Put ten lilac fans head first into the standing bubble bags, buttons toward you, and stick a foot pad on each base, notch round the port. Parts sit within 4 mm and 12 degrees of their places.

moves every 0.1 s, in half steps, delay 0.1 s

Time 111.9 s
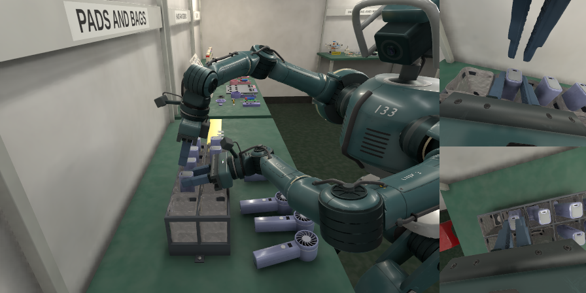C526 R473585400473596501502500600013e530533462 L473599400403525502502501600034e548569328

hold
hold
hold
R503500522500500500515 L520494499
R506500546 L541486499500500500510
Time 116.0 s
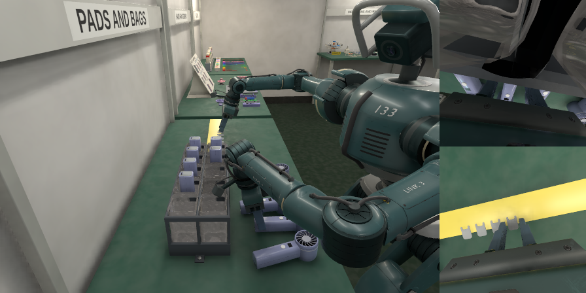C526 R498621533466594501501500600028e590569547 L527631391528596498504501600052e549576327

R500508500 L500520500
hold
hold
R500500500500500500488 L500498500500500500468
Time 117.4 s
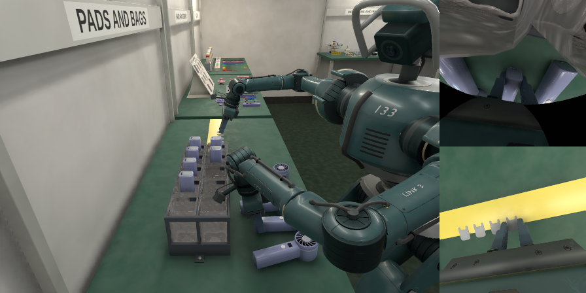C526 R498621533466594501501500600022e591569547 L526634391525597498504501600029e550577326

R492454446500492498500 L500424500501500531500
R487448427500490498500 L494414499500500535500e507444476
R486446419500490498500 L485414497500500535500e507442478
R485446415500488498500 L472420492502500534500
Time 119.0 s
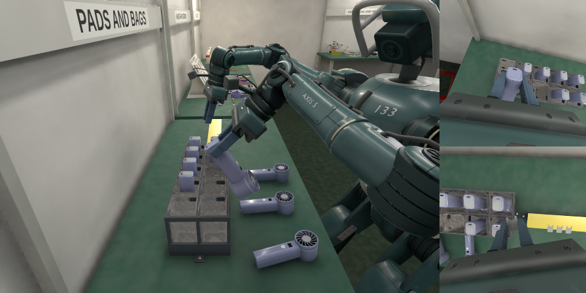C526 R486584465472596493473499596022e551538524 L493569384429570501502501600029e558547314

R483502401500492500500 L453476490500500537500
R483502399500492500500 L455486492500500537500
R481502400500492498500e459484419 L457494493500500537500
R481502402500492498500e465486418 L458500495500500535500
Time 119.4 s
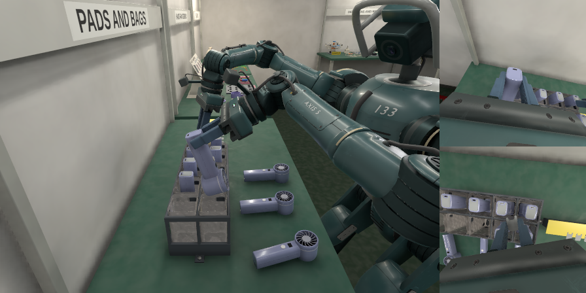C526 R482584443473596492467499594022e540534509 L483562382412548501502501600029e559549312

R483500407500492500500 L462498496502500534500
R487500427500492500500 L470498497502500526500
R492500448 L481498496500500518500
R496500474498498500500 L489498498498500511500
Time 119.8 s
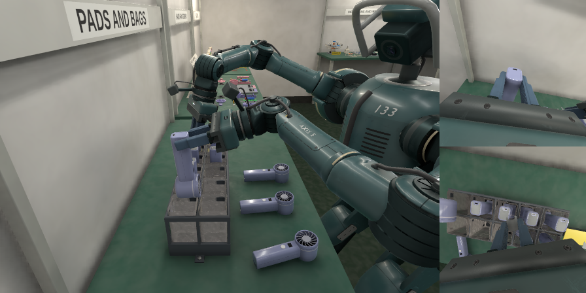C526 R478584424475596491462499592022e533532492 L475563381403526502502501600029e558556311

hold
hold
hold
hold
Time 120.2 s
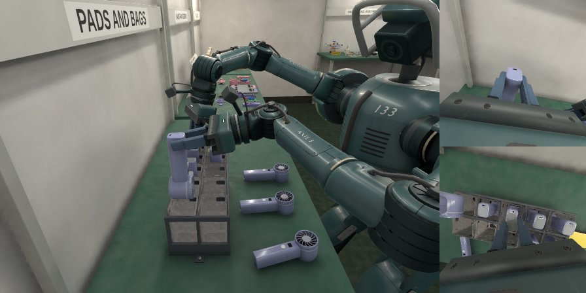C526 R477584421475596490461500592022e532533489 L473562381402521502502501600029e558557311

hold
L502516502
L502538502
L500562500e500530498
L500574500e500534498
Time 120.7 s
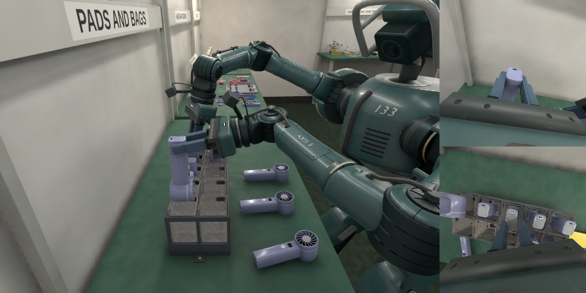C526 R477584421475596490461500592022e532533489 L474566381402521502502502600029e558559311

Re500500500 L500582500e500542500
R501500496 L500582500e502546500
R499500480500506500500 L500582500e502546502
R494502458500514500500 L502578500e503544503
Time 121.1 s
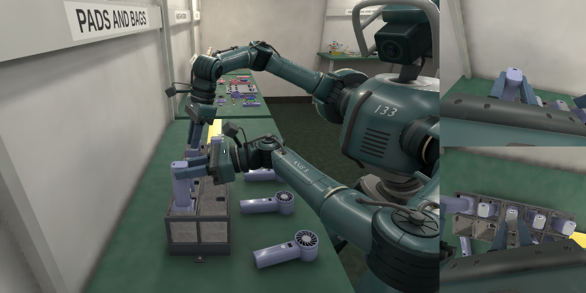C526 R477584421475596490461500592022e532533489 L474583381402521502502501600029e558568311

R493502432500520500500 L502562500e502530502
R492502414500524500500 L500542500
R490502404500528500500e497500388 L500530500
R490504402500530502500 L500522500
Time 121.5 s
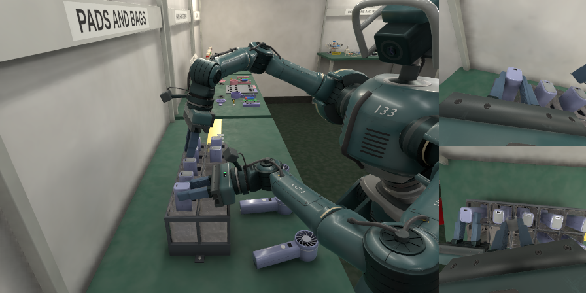C526 R475585405474596494476500597022e530533468 L474597381402521502503501600029e558576312

R490502404500528502500 L500512500
R492502410500526500500
R494502430498520500500
R495500452498514502500
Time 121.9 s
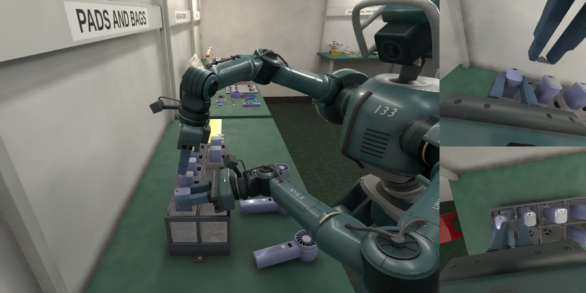C526 R473585387474597499495499600022e532536448 L474600381402521502503501600029e558577312

R495498477500508502500
hold
hold
hold
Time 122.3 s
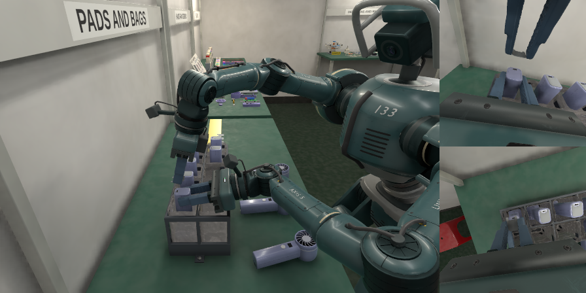C526 R473585380473596501502499600022e534540438 L474600381402521502503501600029e558577312

hold
R504516501
R508530500
R509534502
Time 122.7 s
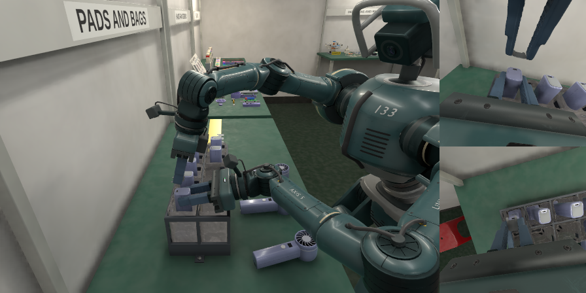C526 R473586381473596501502499600022e534540439 L474600381402521502503501600029e558577312

R508530500500500498500
R504522501e497500507
R500516500500500500510
R500506500500500500505
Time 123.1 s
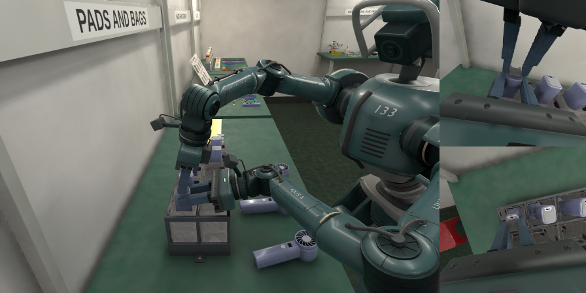C526 R474593381474596501501500600022e532541442 L474600381402521502503501600029e558577312

hold
hold
hold
R500496500
R500492500
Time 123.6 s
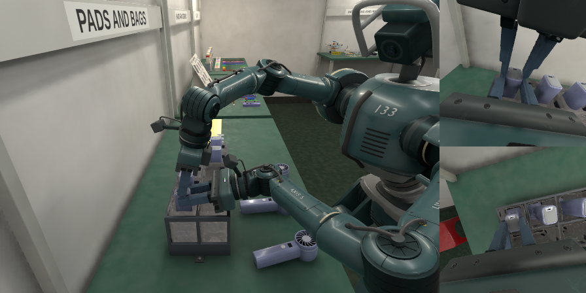C526 R474594381474596501501500600027e532541442 L474600381402521502503501600029e558577312

hold
hold
hold
R494498501500500500486
R488500501
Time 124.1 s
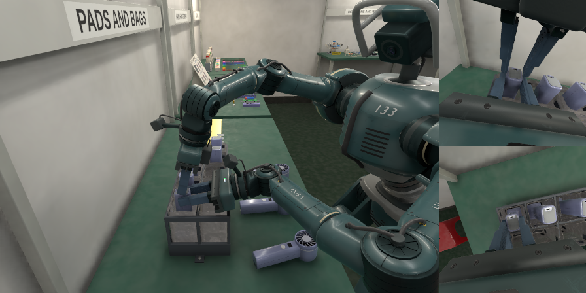C526 R474593381474596501501500600027e533541441 L474600381402521502503501600029e558577312

R488506501
R492512500
R498514500
R500514500
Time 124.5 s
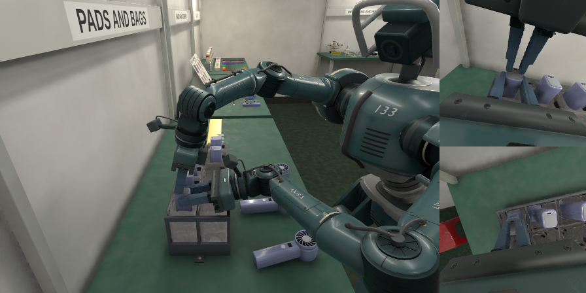C526 R472593381474597501502500600013e533542440 L474600381402522502503501600029e558577312

R498516500
R498516500500500500500
hold
hold
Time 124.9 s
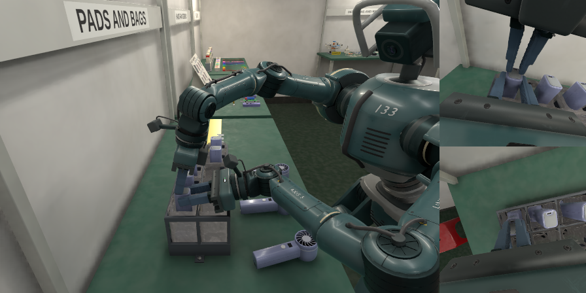C526 R472593381473596500502500600013e532542440 L474600381402521502503501600029e558577312

R498494500
R498474500
R500458498
R502456500 L502500500500500502510
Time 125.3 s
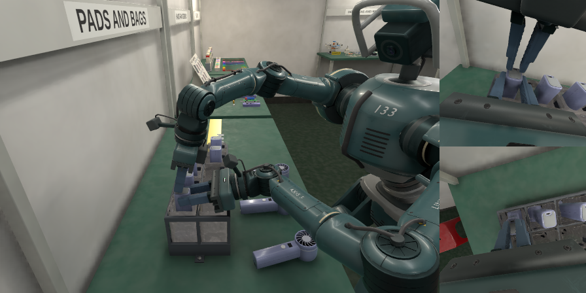C526 R472591381474596500502500600013e533542440 L474600381402521502503501600029e558577312

R500472500
hold
hold
hold
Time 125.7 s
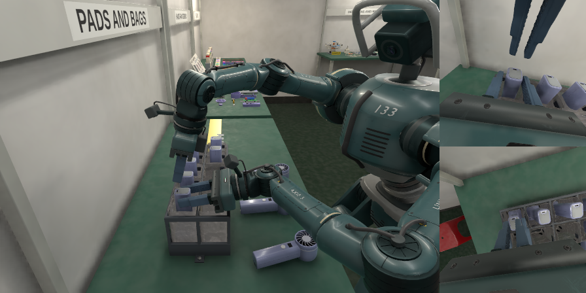C526 R472585381474596500502500600013e534540438 L474600381402521502503501600039e559577312

L500500500500500500492
hold
hold
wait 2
L500500500500500500511
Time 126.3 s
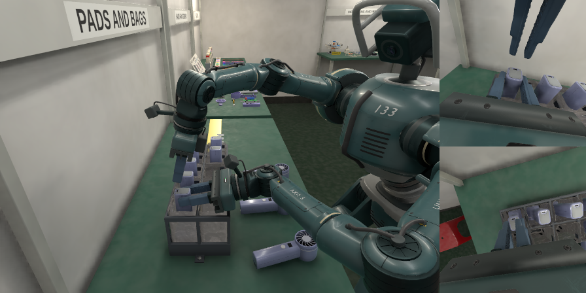C526 R472585381473596500502500600013e534540438 L474600381402521502503501600031e559577312

hold
hold
hold
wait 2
R503500522500500500515 L520494499
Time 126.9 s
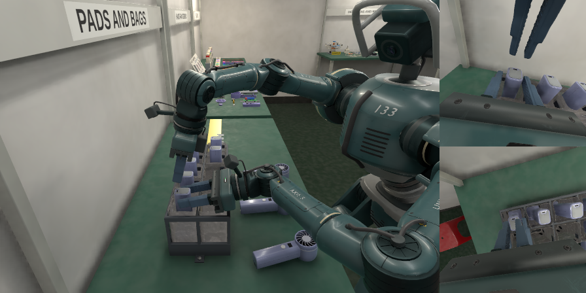C526 R472585381473596500502500600013e534540438 L474600381402521502503501600042e559577312

R505500548500500502500e483470568 L543488500500500498510
R507498576500498502500e480462601 L560484509499500494500
R511500594e483468615 L567484515500498490500
R512500604498498500500e490472619 L575488530501498479500
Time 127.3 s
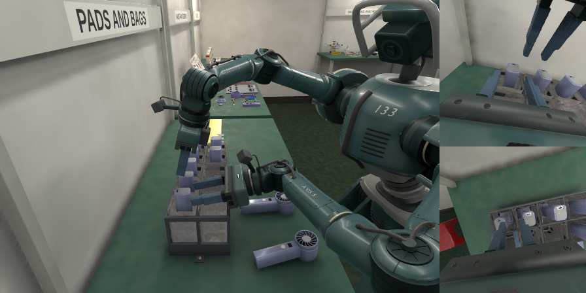C526 R474585393472596501501500600028e531535451 L484597382403523502503501600052e560576310

R512502604500498502500e502478615 L580494545503498467500
R512498604500498502500e508482607 L580494553502498463500
R512500604500498502500e514488606 L576498554501498461500
R512500604500498500500e519496600 L564504553501498461500
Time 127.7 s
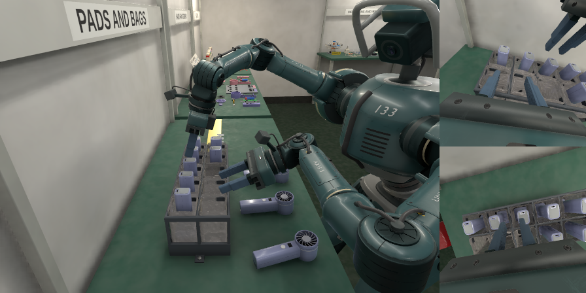C526 R476585415471596499500500600028e531530476 L501595391411545501501500600052e556573314

R512500604500498500500e524500597 L549510552501498461500
R512500606502498502500e530504596 L533514552502498463500
R512500606502498502500e536508592 L521518555502498463500
R512500604500498502500e539514588 L514520552502498463500
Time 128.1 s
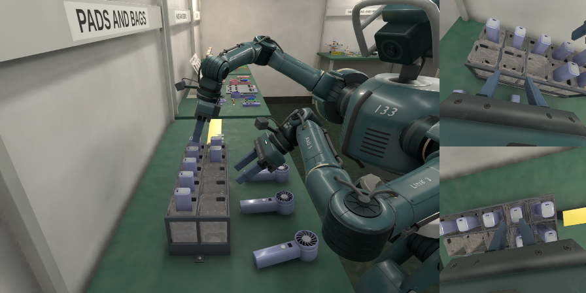C526 R479585438469595499498500600028e536529498 L510597402427568500499499600052e549570326

R509500603500498500500e542518585 L512520553502498463500
R510500604500498500500e547520579 L513520555502498463500e482488555
R512502604500498502500 L512520553502498463500e484478555
R512504604500498502500 L514518550502498463500e487486552
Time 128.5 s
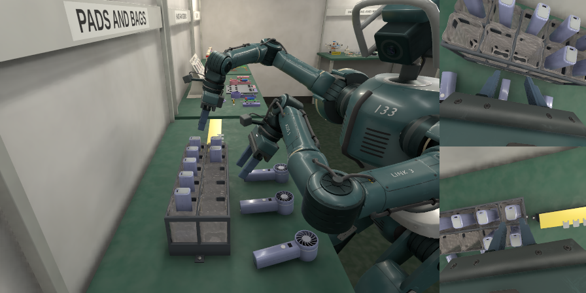C526 R482585460468595498496501600028e546533516 L513602413448586499497499600052e545570338

R511510602500498502500 L514516552502500463500e490498556
R511524600 L514516552502500463500e492494555
R510538598502498502500 L514518552502498463500e494488555
R511550592 L515516554502498463500e497494558
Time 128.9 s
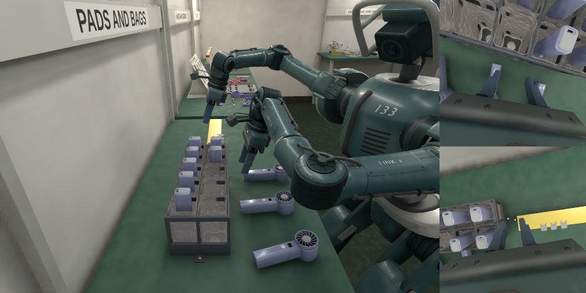C526 R484589482467594498495500600028e557540531 L516606424474597499496500600052e542568350

R511558586500498502500 L515514554502498463500e499490560
R510564580 L514514552502498465500e502492561
R509562576 L513514548503498467500e504496561
R508548560 L511512539502498473500e505500550
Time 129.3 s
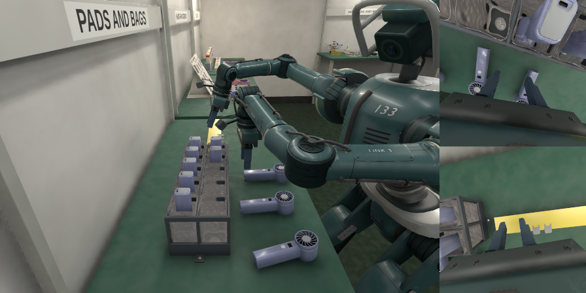C526 R487602500466594498493500600028e568551540 L519609436501600500494500600052e542566364

R506534542500498500500 L506506527502498481500e505498538
R503518520 L503502514502500489500e503496520
hold
hold
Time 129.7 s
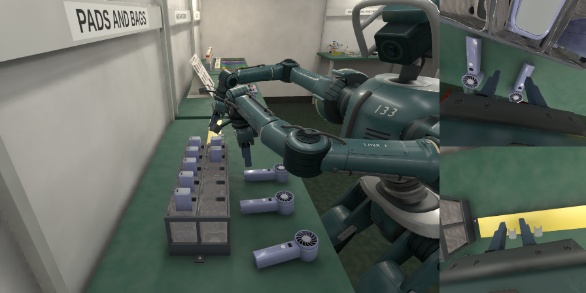C526 R488608508466594497492500600028e574557543 L520610441514599500493501600052e543565372

hold
hold
hold
B500498495
B498494482
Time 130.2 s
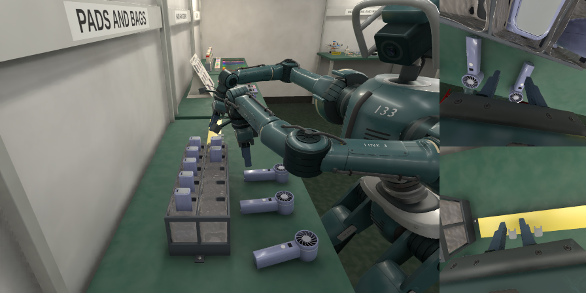C526 R488608508466594498492500600028e574557543 L520610441513599501493500600052e543565372

B497490469
L503500503 B496489466
B498491475
hold
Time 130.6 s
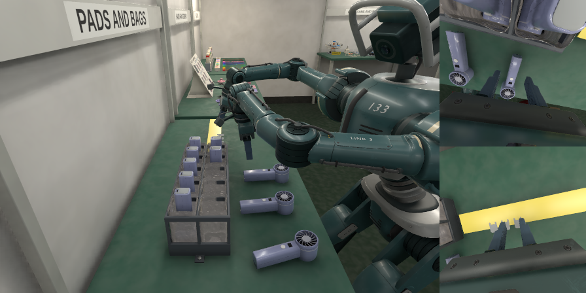C526 R497608523466594500501500600028e584557550 L523610453513599499502500600052e541565381

hold
hold
hold
hold
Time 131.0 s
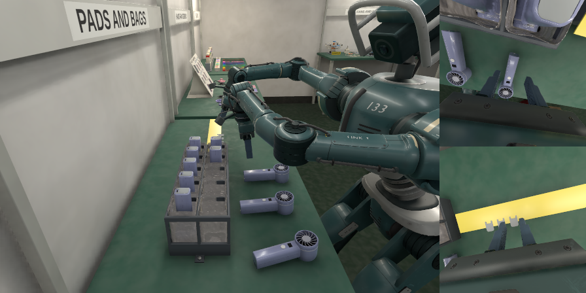C526 R498608524466594501501500600028e586557552 L523610454513599499502500600052e540565384

hold
hold
R500516500 L500516500
R500532498 L500532498
R500536498 L500538498
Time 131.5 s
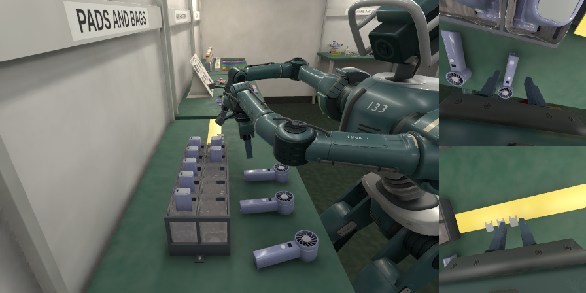C526 R498609524466594501501500600028e586557552 L524611454513599500502500600052e540566384

R502530498 L500532498
R502518500 L500518500
hold
hold
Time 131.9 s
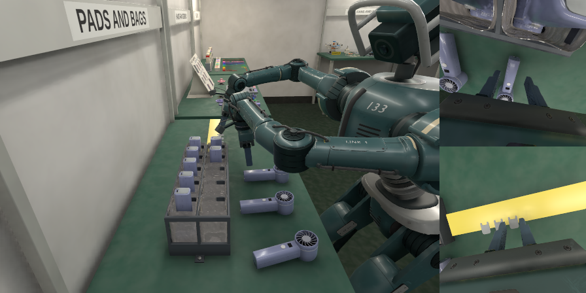C526 R498615524466594501501500600028e586558552 L523618454513599499502500600052e540569383

R500500500
R500502500 L500504500
R502512500 L500524498
R502524500 L500546498
R502526502 L500562500
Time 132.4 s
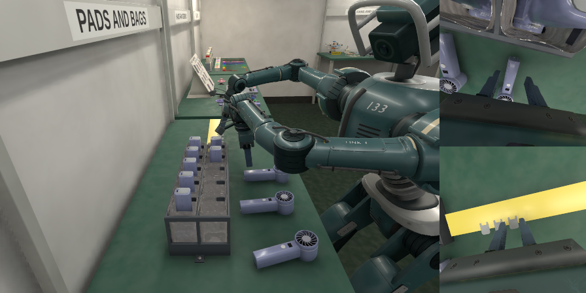C526 R498617524466594501501500600028e586558552 L524620454513599499502500600052e540571383

R500520502 L500568500
R500516500 L500556500
R500516498 L500540500
L500520500
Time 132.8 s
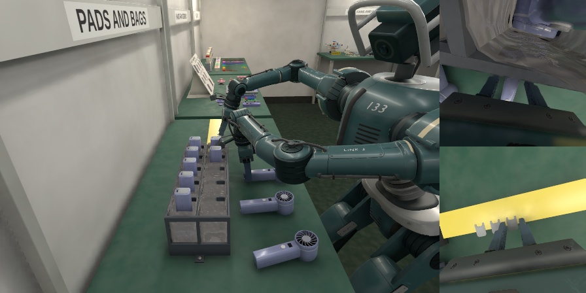C526 R498621524466594501501500600028e585559552 L524633454514599499503500600052e541578383

hold
R500500500
R500500500500500500488 L500500500500500500468
hold
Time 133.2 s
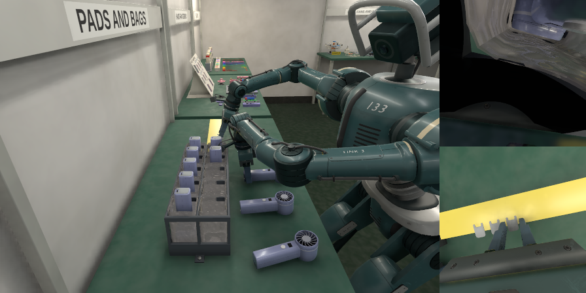C526 R498622524466594501501500600028e585559552 L524635454513599499503500600052e541579383

hold
hold
hold
hold
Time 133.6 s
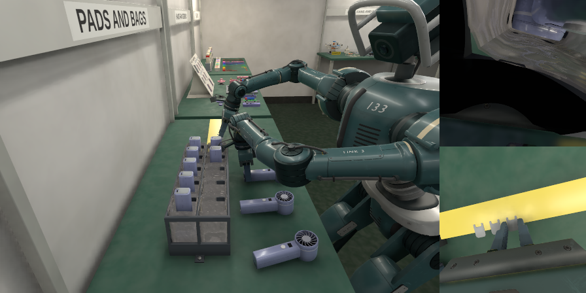C526 R498623524466594501501500600022e585559552 L524635454513599499503500600030e541579383

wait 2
R500490502 L500480500500500508500e494480493
R502478502 L502460500500500516500
R505470493 L502438500500500527500
R502468483500498500500 L502422498501500531500
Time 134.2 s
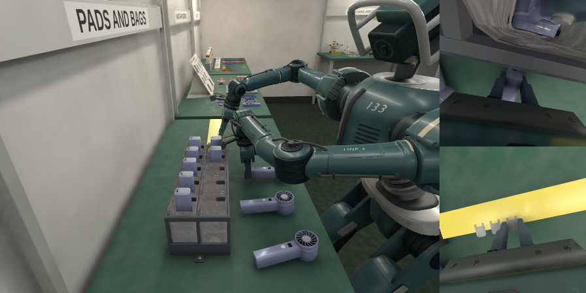C526 R498619524466594501501500600022e586559552 L524630454505600499503500600029e540573381

R500466471500496500500 L499414494500500535500
R498462457500492500500 L493414487500500535500
R499460449502490498500 L488418476500500535500
R500460447502492498500 L482420467500498535500e497442468
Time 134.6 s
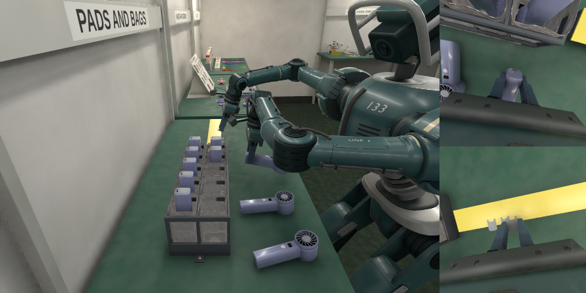C526 R498613518466594500498500600022e584557551 L523614453481598500503500600029e539564377

R500458445500492498500 L479422462500500537500e500440463
R498458447500490498500 L476424458500500535500e503444458
R498458445500490498500 L475422454500500535500
R498458445500492498500 L475420454500500535500
